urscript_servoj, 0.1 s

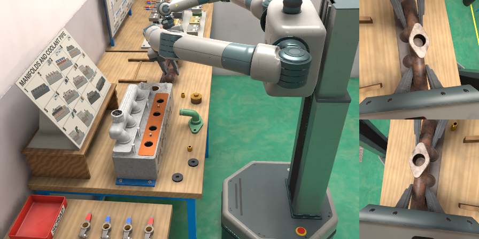R joints 83 67 -92 91 -74 88 -63, 531 -452 42, -24 27 -93, 97 -5 -26, 42. L joints 92 -19 -110 56 -55 65 -26, 538 -295 41, -26 -25 -93, -96 4 26, 42. Torso joints 616. Base. Camera 302 1309 970, 11 -79 -60, -99 -10 -4
servoj([1.4425, 1.1659, -1.6076, 1.5796, -1.2848, 1.5276, -1.1006]) # right
rq_move(172) # right
servoj([1.6060, -0.3231, -1.9253, 0.9705, -0.9671, 1.1428, -0.4534]) # left
rq_move(172) # left
set_torso([0.616])
set_base([0.000, 0.000, 0.0000])

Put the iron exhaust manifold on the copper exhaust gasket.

servoj([1.4863, 1.1652, -1.6059, 1.6051, -1.2352, 1.5447, -1.0865]) # right
rq_move(192) # right
servoj([1.6453, -0.3190, -1.9002, 1.0065, -0.9587, 1.1129, -0.4105]) # left
rq_move(192) # left
